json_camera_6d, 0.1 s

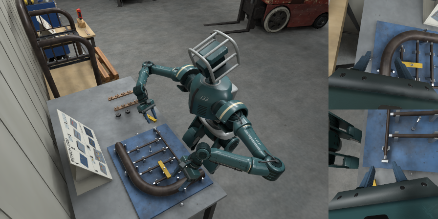R -79 64 1435, 38 88 29, -71 48 -52, 48. L 64 340 1043, -50 76 40, -40 -62 68, 68. Base. Camera 1100, -1 -75 -67
{"right": {"position": [-0.079, 0.064, 1.435], "rotation": [0.599, 0.010, -0.801, -0.707, 0.476, -0.523], "gripper": 0.048}, "left": {"position": [0.064, 0.340, 1.043], "rotation": [-0.765, -0.182, -0.617, -0.399, -0.618, 0.677], "gripper": 0.068}, "base": [0.000, 0.000, 0.000]}

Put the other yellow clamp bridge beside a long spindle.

{"right": {"position": [-0.091, 0.030, 1.478], "rotation": [0.627, 0.003, -0.779, -0.675, 0.500, -0.542], "gripper": 0.048}, "left": {"position": [0.064, 0.340, 1.043], "rotation": [-0.765, -0.182, -0.617, -0.400, -0.617, 0.678], "gripper": 0.068}, "base": [0.000, 0.000, 0.000]}
